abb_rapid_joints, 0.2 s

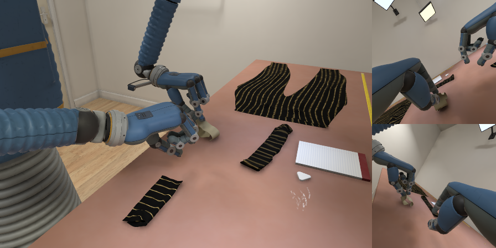R joints 71 20 71 100 -24 31 -74, 618 211 89, 30 50 -81, 53 62 58, 11, tips 26 48 198, 29 101 200, 11 70 120, -18 64 107. L joints 105 27 -12 125 -33 96 -8, 574 429 81, 60 -3 -80, -79 5 -61, 0, tips 27 -51 197, 32 -75 198, 11 -72 101, -19 -69 90. Torso joints 299. Camera 952 -403 521, -42 78 -46, 88 47 0
T_ROB_R: MoveAbsJ [71.1,20.3,71.1,100.3,-23.8,31.5,-74.4], vmax, fine, tool0;
T_ROB_R: g_MoveTo 11.3;
T_ROB_R: Set_thumb [26.2,48.3,198.4];
T_ROB_R: Set_index [28.7,100.6,199.5];
T_ROB_R: Set_middle [10.8,70.3,119.5];
T_ROB_R: Set_ring [-18.4,64.4,106.8];
T_ROB_L: MoveAbsJ [105.4,27.0,-12.2,125.4,-32.7,95.6,-7.9], vmax, fine, tool0;
T_ROB_L: g_MoveTo 0.0;
T_ROB_L: Set_thumb [26.5,-50.8,197.2];
T_ROB_L: Set_index [31.9,-75.4,197.9];
T_ROB_L: Set_middle [11.1,-72.2,101.0];
T_ROB_L: Set_ring [-19.1,-69.0,89.7];
Set_torso [298.7];

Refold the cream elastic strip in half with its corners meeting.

T_ROB_R: MoveAbsJ [71.1,20.3,71.2,100.3,-23.8,31.4,-74.4], vmax, fine, tool0;
T_ROB_R: g_MoveTo 11.2;
T_ROB_R: Set_thumb [26.5,48.6,198.3];
T_ROB_R: Set_index [28.5,101.0,199.5];
T_ROB_R: Set_middle [10.7,69.9,119.1];
T_ROB_R: Set_ring [-18.4,64.3,106.5];
T_ROB_L: MoveAbsJ [99.3,29.1,-11.2,124.4,-35.3,102.0,-9.4], vmax, fine, tool0;
T_ROB_L: Set_thumb [27.5,-62.4,194.4];
T_ROB_L: Set_index [32.7,-67.4,195.3];
T_ROB_L: Set_middle [11.1,-71.9,101.2];
T_ROB_L: Set_ring [-19.2,-68.6,89.7];
